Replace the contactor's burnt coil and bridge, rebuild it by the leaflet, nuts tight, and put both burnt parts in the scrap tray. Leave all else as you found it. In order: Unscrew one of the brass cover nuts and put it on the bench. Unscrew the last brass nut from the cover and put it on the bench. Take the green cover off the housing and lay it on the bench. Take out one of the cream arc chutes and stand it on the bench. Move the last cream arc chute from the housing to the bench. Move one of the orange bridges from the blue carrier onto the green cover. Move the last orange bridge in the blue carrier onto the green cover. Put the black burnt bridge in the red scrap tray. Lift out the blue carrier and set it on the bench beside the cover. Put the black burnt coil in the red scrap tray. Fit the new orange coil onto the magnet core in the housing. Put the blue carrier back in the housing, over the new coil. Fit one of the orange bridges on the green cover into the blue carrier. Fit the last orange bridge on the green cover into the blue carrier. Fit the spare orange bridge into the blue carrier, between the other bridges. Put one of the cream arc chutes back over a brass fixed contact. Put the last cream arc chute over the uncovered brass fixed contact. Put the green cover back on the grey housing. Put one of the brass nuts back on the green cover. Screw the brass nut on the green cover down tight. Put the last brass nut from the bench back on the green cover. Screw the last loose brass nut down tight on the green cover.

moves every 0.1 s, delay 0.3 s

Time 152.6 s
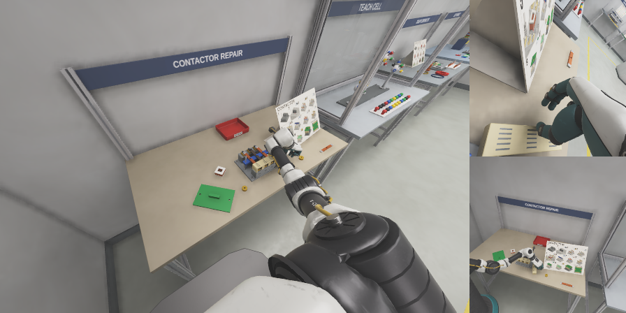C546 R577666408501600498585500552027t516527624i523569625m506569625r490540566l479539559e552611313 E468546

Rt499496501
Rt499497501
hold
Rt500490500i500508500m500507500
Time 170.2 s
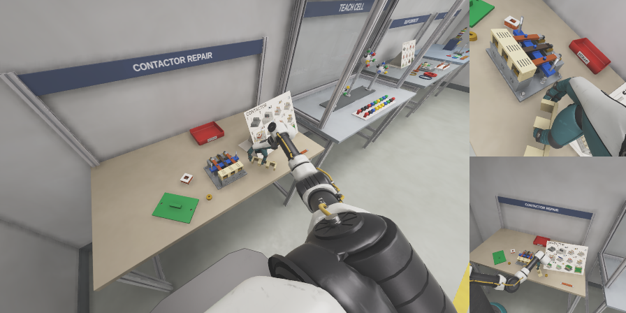C546 R529659393495599484410502544049t516515624i524578625m506580625r490543556l478541551e560607313 E468546

R500499489512488498500t500519497
R499500490512488498500
R498500490512488499500
R498502490512488499500
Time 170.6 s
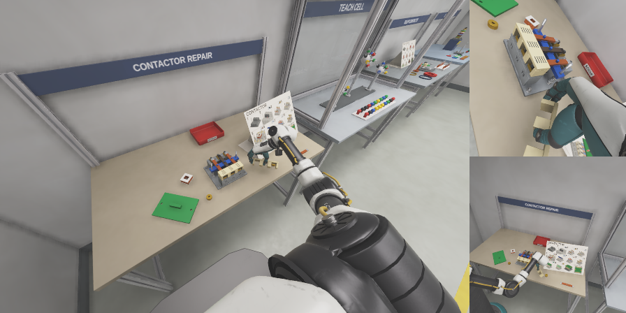C546 R530660391500600499404500527049t516515624i524578625m506580625r490543556l478541551e566609309 E468546

R499502490513488499500
R498502490513489500500
R498503489513489501500
R499504490513489502500
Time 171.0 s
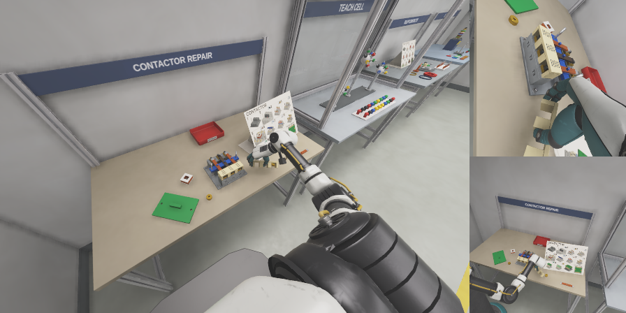C546 R530661388501599517401499511049t516515624i524578625m506580625r490543556l478541551e572610304 E468546

R499505490513489502500
R499505490514490503500
R499506490514490503500t499519496
R499506491514490503500
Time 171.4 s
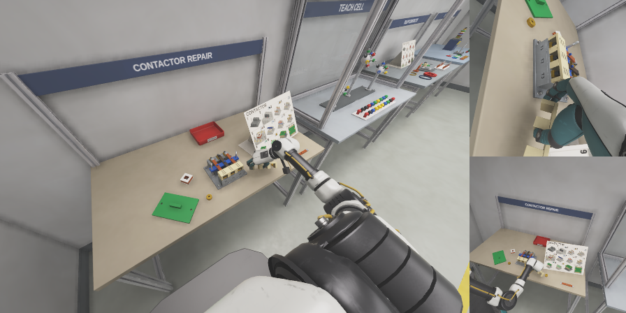C546 R529663385495594534400497495049t516515624i524578625m506580625r490543556l478541551e579609298 E468546

R499506492513489504500
R500506492513489505500
R501507493513490505500
R501507493513490505500
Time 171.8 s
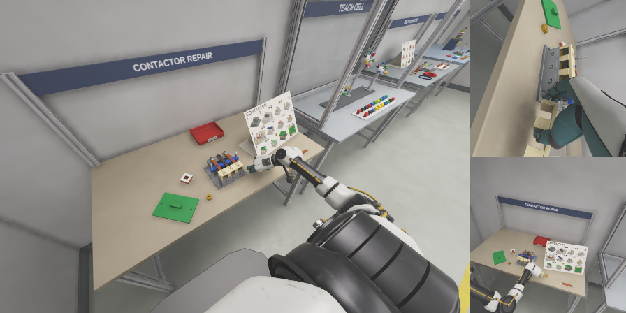C546 R529665382485585550402495480049t516515624i524578625m506580625r490543556l478541551e585607293 E468546

R501507493513490506500
R501505494513490506500
R502504496512490506500
R502502497511491506500
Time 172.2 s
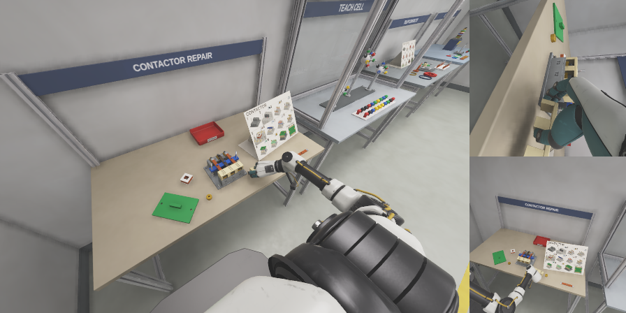C546 R529669380471574561407493465049t516515624i523578625m506580625r490543556l478541551e588605291 E468546

R501501497509493505500
R500500498505496503500t498519497
hold
hold
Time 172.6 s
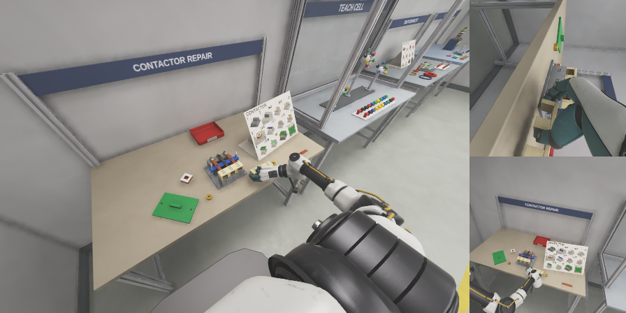C546 R529670379457560568412492452049t516515624i523578625m506580625r490543556l478541551e588605291 E468546

hold
hold
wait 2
R499499500
hold
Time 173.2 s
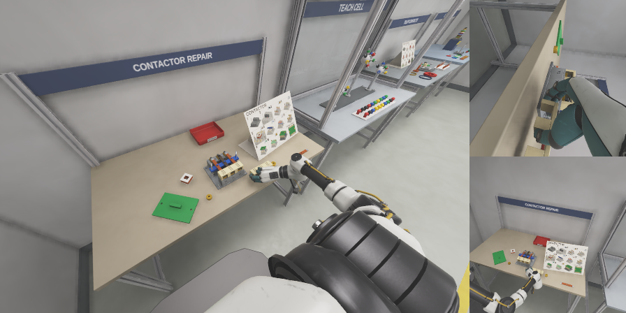C546 R529670379455558568414491450049t515515624i523578625m506580625r490543556l478541551e587606291 E468546

hold
R499498499
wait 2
R500501498503499500500
R500504498505498501500
R500505498505498501500
